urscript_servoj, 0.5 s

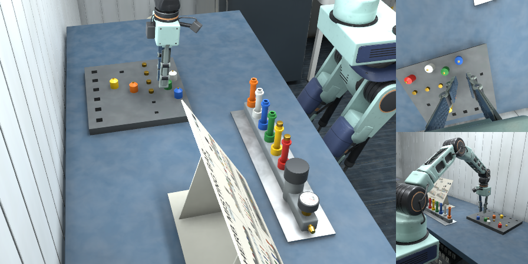R joints -19 50 -12 69 9 57 7, 664 136 93, 10 0 -99, -1 100 0, 28. Torso joints 374. Base. Camera 794 1314 834, -15 -77 -62, -98 20 -1
servoj([-0.3339, 0.8725, -0.2032, 1.1968, 0.1621, 0.9887, 0.1196])
rq_move(203)
set_torso([0.374])
set_base([0.000, 0.000, 0.0000])

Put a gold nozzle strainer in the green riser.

servoj([-0.2517, 0.9680, -0.1895, 1.0949, 0.1692, 0.9825, 0.0494])
set_base([0.000, 0.000, 0.0001])
